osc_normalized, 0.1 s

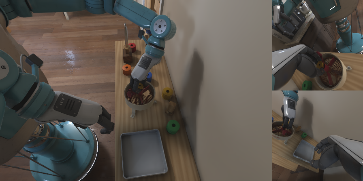R 438 -68 243, 0 0 -100, 100 0 0, 36, tips 15 22 124, 24 72 126, 6 72 125. L 536 151 137, 0 1 -100, 49 87 1, 23, tips 14 -26 124, 24 -65 125, 7 -64 125. Base. Camera 562 -191 586, -7 58 -81, 99 11 -1

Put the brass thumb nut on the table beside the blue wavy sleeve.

[0.000, 0.000, 0.000, 0.000, 0.000, 0.000, 0.24, 0.000, 0.000, 0.000, 0.000, 0.000, 0.000, 0.000, 0.000, 0.000, 0.006, 0.005, -0.001, 0.002, 0.002, 0.316, 0.73, 0.000, -0.058, -0.012, -0.001, 0.027, -0.006, -0.006, 0.031, -0.005, 0.000, 0.000, 0.000]
